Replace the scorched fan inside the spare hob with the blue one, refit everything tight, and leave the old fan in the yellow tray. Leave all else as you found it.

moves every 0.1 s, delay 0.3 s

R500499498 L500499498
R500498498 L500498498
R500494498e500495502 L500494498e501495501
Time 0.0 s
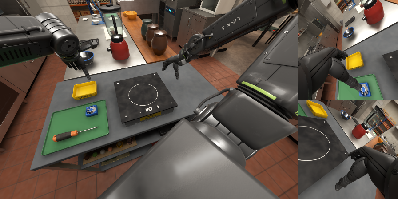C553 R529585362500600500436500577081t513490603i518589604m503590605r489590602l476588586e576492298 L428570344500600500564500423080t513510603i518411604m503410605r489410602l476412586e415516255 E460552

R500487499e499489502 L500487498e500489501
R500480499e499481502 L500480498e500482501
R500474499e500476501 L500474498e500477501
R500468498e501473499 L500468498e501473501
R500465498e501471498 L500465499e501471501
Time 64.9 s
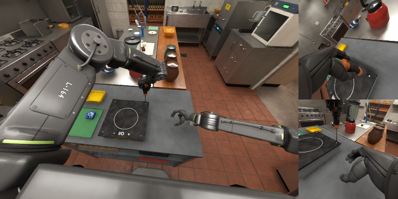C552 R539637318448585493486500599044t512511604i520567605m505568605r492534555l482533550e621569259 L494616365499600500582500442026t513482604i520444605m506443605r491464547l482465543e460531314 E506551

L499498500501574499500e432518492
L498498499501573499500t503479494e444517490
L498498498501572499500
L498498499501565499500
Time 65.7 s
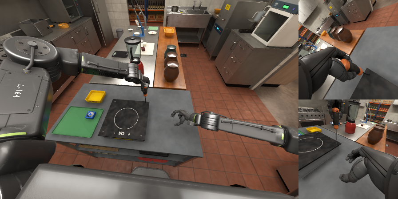C552 R539637319448585493486500599044t512511604i520567605m505568605r492534555l482533550e621569260 L494616364497600498443497418026t514482604i520443605m506443605r491464547l482465543e423537312 E506552

L499498500500565498500
L500498499500570497500
L501499498500566496500e553526514
L501499497499556497500t501479495
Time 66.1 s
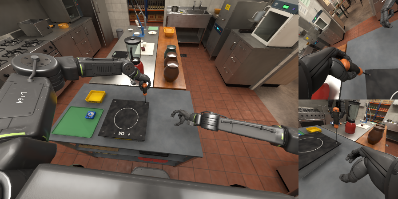C552 R539637319448585493486500599044t512511604i520567605m505568605r492534555l482533550e621569260 L494616366497600500407497464026t514482604i520443605m506443605r491464547l482465543e419549312 E506551

L501499497500540498500
hold
hold
hold
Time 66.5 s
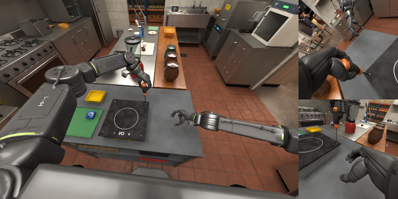C552 R539637319448585493486500599044t512511604i520567605m505568605r492534555l482533550e621569259 L493616366499600500406499534026t514482604i520443605m506443605r491464547l482465543e432559316 E506552

hold
hold
hold
L499499499500501501500e507498501
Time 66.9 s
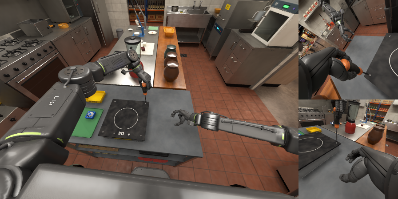C552 R539637318448585493486500599044t512511604i520567605m505568605r492534555l482533550e621569259 L494615366501600500414500551026t514482605i520443605m506443605r491464547l482465543e438560317 E506552

L498499499e507497501
L498501499e507499501
L498503498500499500500t500479494e504501501
L498504498500495500500
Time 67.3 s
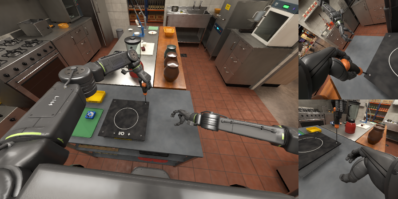C552 R539637318448585493486500599044t512511604i520567605m505568605r492534555l482533550e621569259 L494615366500600500414500552026t514482605i520443605m506443605r491464547l482465543e439560317 E506552

L498504498500490500500
L499502497500479500500
L500501496500468500500
L501501495500456500500e456488490
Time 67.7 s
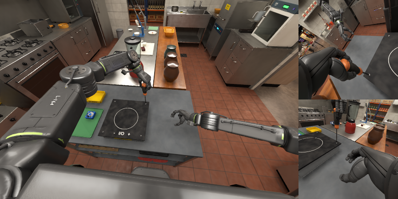C552 R539637318448585493486500599044t512511604i520567605m505568605r492534555l482533550e621569259 L493617366500600500414500551026t513482605i520443605m506443605r491464547l482465543e439559317 E506552

L501500494500447499500e454480488
L500500495501441499500e463469489
L500500496501440499500e478458492
L501500496500444498500e497449496
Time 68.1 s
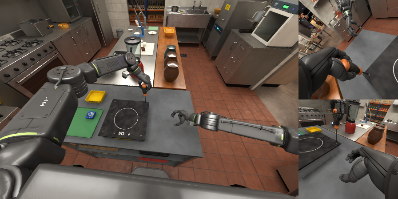C552 R539638319448585493486500599044t512511604i520567605m505568605r492534555l482533550e621570259 L494617366498600500403498523026t513482605i520443605m506443605r491464547l482465543e429558315 E506552

L501500497500450497500e514446499
L500500496500454498500e519456500
L499501496500453499500e511483501
L499501498500449499500t503479494m499510496e502508502
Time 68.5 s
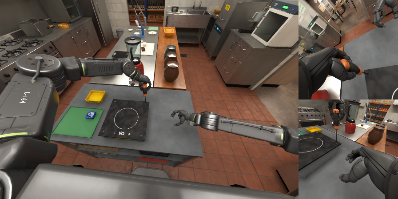C552 R539637319448585493486500599044t512511604i520567605m505568605r492534555l482533550e621569260 L494617365497600500409498460026t512482605i520443605m506443605r491464547l482465543e421546313 E506551

L499500500502443499500
L499500503503439499500
L499500502503438500500e532511511
L500500501502437500500e542505511
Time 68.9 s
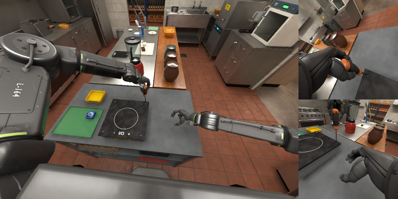C552 R539637319448585493486500599044t512511604i520567605m505568605r492534555l482533550e621569260 L494617364499600498441497419026t512482605i520444605m506443605r491464547l482465543e423536313 E506551

L500500500501437501500e550501510
L500500499501437501500e557495507
L499500498500437501500e563492504
L499500498500438502500e567492500
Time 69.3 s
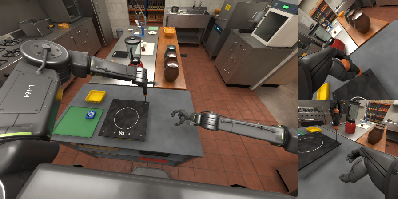C552 R539637319448585493486500599044t512511604i520567605m505568605r492534555l482533550e621569260 L494617365501600499504499400026t513482605i520444605m505443605r491464547l482465543e431540315 E506551

L499500498500442502500e566491495
L500500498500450501500e561492492
L500500499501465501500
L500500499501480501500e528500495
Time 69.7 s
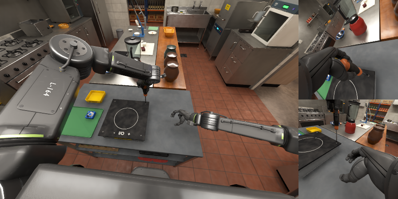C552 R539637319448585493486500599044t512511604i520567605m505568605r492534555l482533550e621569260 L494617365501600499566499425026t513482605i520444605m505443605r491464547l482465543e448538317 E506552

hold
hold
hold
hold
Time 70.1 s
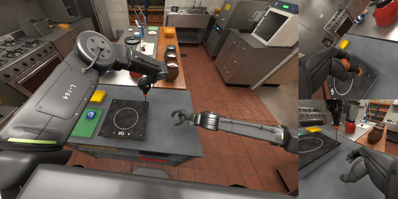C552 R538637319448585493486500599044t512511604i520567605m505568605r492534555l482533550e620569260 L493617365500600500592500461026t513482605i520444605m505443605r491464547l482465543e463535315 E506552

L499496498499502500500
L499493498499505500500
L499492499500514500500
L499494499500526500500
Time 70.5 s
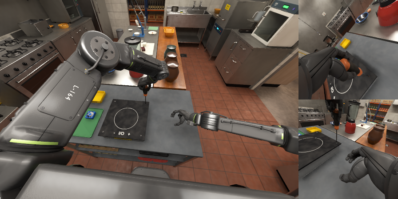C552 R539637319448585493486500599044t512511604i520567605m505568605r492534555l482533550e621569260 L494617365500600501593500464026t513482605i520444605m505443605r491464547l482465543e465535314 E506552

L498497499500543500500e468487501
L498499498499558500500e446496504
L499499498500567500500e430509505
L499498499500572499500e422518502
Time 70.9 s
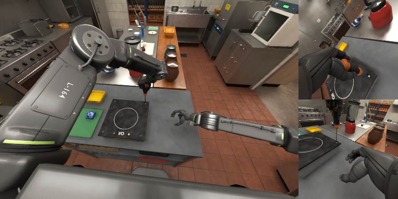C552 R539637318448585493486500599044t512511604i520567605m505568605r492534555l482533550e621569259 L494615365500600500585500447026t514482605i520444605m505443605r491464547l482465543e462532314 E506551

L499498500501574499500e423523497
L499498500501574499500
L498498499501573499500e445517490
L498498499500572499500
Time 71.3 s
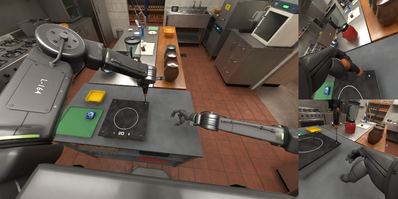C552 R539637319448585493486500599044t512511604i520567605m505568605r492534555l482533550e621569260 L494616365500600498529499404026t514482605i520444605m505443605r491464547l482465543e443532315 E506552

L498498499501566499500
L499497502502559498500e479523496
L500497503502555497500e481545498
L499498503501558498500t501479494m500509497
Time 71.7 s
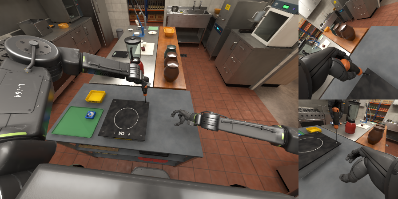C552 R539637319448585493486500599044t512511604i520567605m505568605r492534555l482533550e621569260 L494616364498600497450496413026t514482605i520444605m505443605r491464547l482465543e425537313 E506552

L497498502500563498500
L497498500500569497500
L499499499499572497500e549532514
L501499497499565496500
